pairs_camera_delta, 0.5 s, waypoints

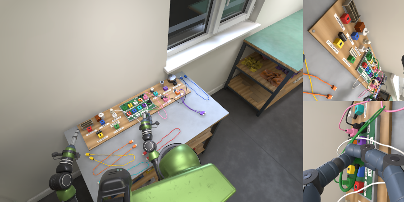R -27 94 1262, 5 -53 84, 42 78 47, 0, tips 0 -6 144, 12 -1 143, -12 18 147. L -415 240 1044, -7 -24 97, 12 -97 -23, 126, tips 0 76 145, 12 -74 147, -12 -74 146. Base. Camera 1995, -2 -61 -79

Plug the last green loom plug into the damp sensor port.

R: position x=-25 y=-4 z=-4 rotation rx=-0.5 ry=-5.3 rz=-5.3 thumb thumb_x=+0 thumb_y=+10 thumb_z=-4 index index_x=+0 index_y=-5 index_z=-3 middle middle_x=+0 middle_y=-24 middle_z=-11 | L: position x=+0 y=+0 z=+0 grip=-1 thumb thumb_x=+0 thumb_y=+0 thumb_z=+0 index index_x=+0 index_y=+0 index_z=+0 middle middle_x=+0 middle_y=+0 middle_z=+0
